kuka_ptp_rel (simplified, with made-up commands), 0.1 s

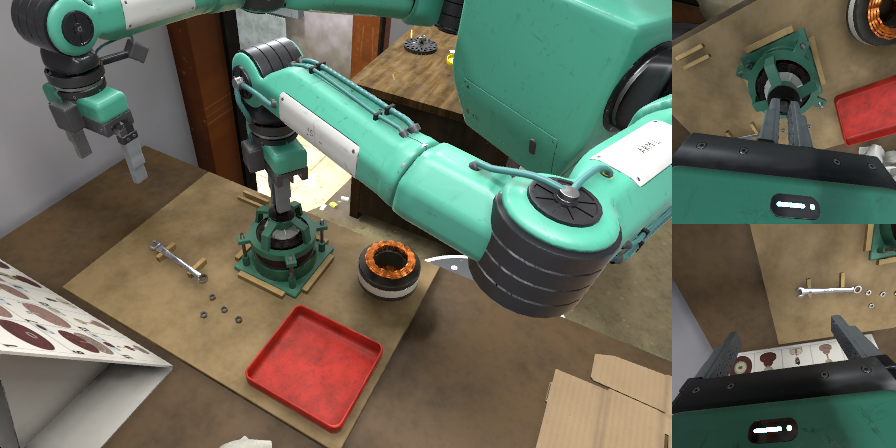R joints 99 17 -93 49 96 -96 -1, 782 -167 1013, 0 0 -100, -54 84 0, 110. L joints 94 16 -88 92 94 -93 77, 569 -17 969, 0 0 -100, 0 100 0, 11. Torso joints 568. Base. Camera 754 502 1446, -35 -63 -69, -89 46 2

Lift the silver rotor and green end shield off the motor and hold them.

R: PTP_REL {A1 0.02, A2 0.08, A3 0.01, A4 0.17, A5 0.00, A6 0.01, A7 0.09}
L: PTP_REL {A1 0.45, A2 -0.02, A3 0.43, A4 -0.04, A5 0.43, A6 -0.53, A7 0.04}
L: GRIP(0.0)
